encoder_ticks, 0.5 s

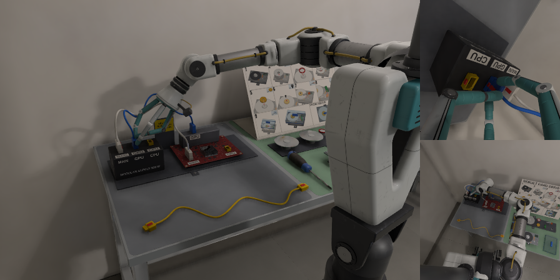R joints 90 16 -97 83 100 -42 -19, 679 189 107, 12 64 -75, 13 74 66, 26, tips 0 17 189, 18 9 201, -18 8 200. Torso joints 332. Base. Camera -228 540 607, 73 -50 -47, -57 -82 1
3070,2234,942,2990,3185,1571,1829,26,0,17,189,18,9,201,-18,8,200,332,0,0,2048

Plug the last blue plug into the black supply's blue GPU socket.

3071,2235,940,2992,3183,1570,1831,56,0,38,173,29,14,200,-32,16,200,332,0,0,2048
